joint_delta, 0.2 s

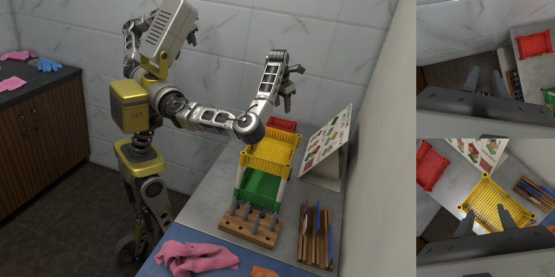R joints 121 72 -82 103 -83 108 34, 412 -372 390, 33 -1 -94, -3 -100 0, 50. L joints 144 65 -102 104 103 -104 -131, 406 332 440, 42 7 -91, 18 -98 0, 30. Torso joints 469. Base. Camera -493 -1188 936, 49 70 -52, 85 -53 9

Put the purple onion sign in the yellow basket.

R461535489439494497344500
